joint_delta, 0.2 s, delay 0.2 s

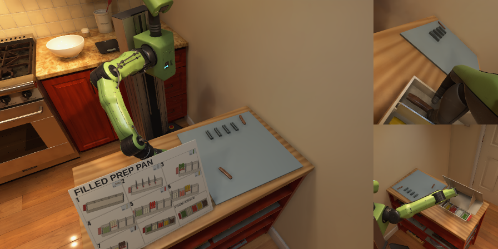R joints -48 123 72 52 69, 496 -469 36, 7 -8 -99, 45 89 -4, 6, tips 15 30 124, 16 58 125, 7 44 65, -10 42 58. Torso joints 562. Base. Camera 925 -828 830, -45 56 -69, 79 62 -1

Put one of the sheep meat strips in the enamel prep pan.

R519505473558526525t500481499i499516500m500499505r500499505 B500500500
